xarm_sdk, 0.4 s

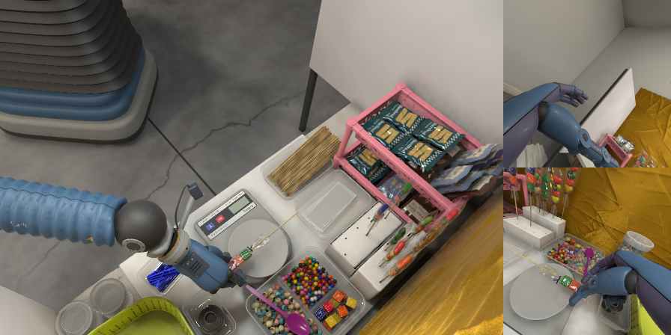R 695 -740 83, 30 29 -91, 73 -69 2, 17, tips 17 19 145, 14 63 142, 7 37 74, -8 29 61. L 562 21 245, 57 -80 17, -75 -59 -29, 116, tips 15 27 139, 23 -111 142, 6 -111 142, -11 -111 137. Camera 746 -971 866, -3 51 -86, 100 9 1
right.set_servo_cartesian([694.9, -739.7, 83.3, 178.4, -24.8, 47.3])
right.set_gripper_position(121)
right.move_thumb(16.6, 18.8, 144.9)
right.move_index(14.3, 63.5, 141.6)
right.move_middle(6.7, 37.2, 74.1)
right.move_ring(-8.4, 28.6, 61.3)
left.set_servo_cartesian([562.3, 21.4, 245.5, -59.3, -70.5, -174.1])
left.set_gripper_position(850)
left.move_thumb(15.1, 26.8, 138.8)
left.move_index(23.1, -110.9, 142.2)
left.move_middle(6.1, -110.8, 142.1)
left.move_ring(-10.6, -111.5, 137.5)

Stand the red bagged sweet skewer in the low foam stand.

right.set_servo_cartesian([732.3, -749.1, 131.8, 170.7, -14.8, 58.4])
right.set_gripper_position(8)
right.move_thumb(16.8, 46.3, 143.6)
right.move_index(18.0, 37.1, 130.8)
right.move_middle(6.6, 36.4, 73.5)
right.move_ring(-8.3, 28.5, 61.0)
left.set_servo_cartesian([562.4, 21.4, 245.4, -59.0, -70.5, -174.3])
